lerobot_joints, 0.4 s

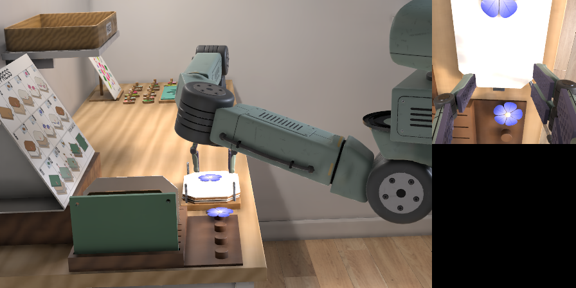R joints -10 105 88 80 76 94 -10, 728 -302 94, 2 0 -100, -88 -48 -2, 68. Torso joints 591. Base. Camera -13 1129 587, 44 -86 -27, -89 -45 -3
{"j1.pos": -10.1, "j2.pos": 105.4, "j3.pos": 87.9, "j4.pos": 80.2, "j5.pos": 76.4, "j6.pos": 94.1, "j7.pos": -9.8, "grip.pos": 57, "t1.pos": 591.3, "forward.pos": 0.0, "left.pos": 0.0, "turn_left.pos": 0.0}

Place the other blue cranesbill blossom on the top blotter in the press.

{"j1.pos": -24.3, "j2.pos": 104.3, "j3.pos": 84.1, "j4.pos": 98.6, "j5.pos": 75.5, "j6.pos": 93.2, "j7.pos": -13.2, "grip.pos": 57, "t1.pos": 591.8, "forward.pos": 0.1, "left.pos": 0.0, "turn_left.pos": 0.0}
